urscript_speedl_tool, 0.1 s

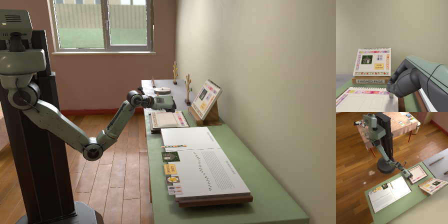R 20 468 1355, 33 69 64, 93 -34 -12, 0, tips 20 47 148, 22 63 150, 8 53 80, -14 50 71. Base. Camera 559, 0 34 94, 100 -1 0

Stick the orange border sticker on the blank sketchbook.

speedl(in_tool([-0.059, -0.086, 0.042, 0.23, -0.08, 0.20]), a=5)
rq_move(255)
set_thumb([0.000, 0.000, 0.000])
set_index([0.000, 0.000, 0.000])
set_middle([0.000, 0.000, 0.000])
set_ring([0.000, 0.000, 0.000])
set_base([0.000, 0.000, 0.00])
